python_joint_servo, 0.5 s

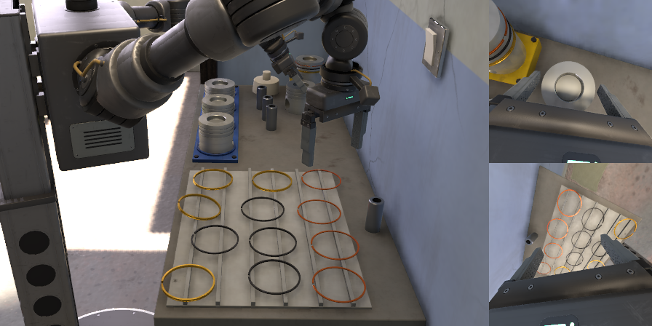R joints 149 51 -137 120 -77 30 -138, 418 -402 271, 0 0 -100, -97 -26 0, 110. L joints 77 43 -75 63 -53 -10 -96, 756 381 89, 58 -19 -79, -31 -95 0, 110. Torso joints 691. Base. Camera -39 -1139 700, 32 82 -47, 93 -36 2
right.servo_j([2.607, 0.897, -2.394, 2.097, -1.342, 0.530, -2.403])
right.gripper.move(0.110)
left.servo_j([1.351, 0.742, -1.306, 1.098, -0.930, -0.169, -1.675])
left.gripper.move(0.110)
torso.move(0.691)
base.move(0.000, 0.000, 0.000)

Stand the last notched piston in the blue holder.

left.servo_j([1.314, 0.733, -1.314, 1.074, -0.882, -0.164, -1.697])
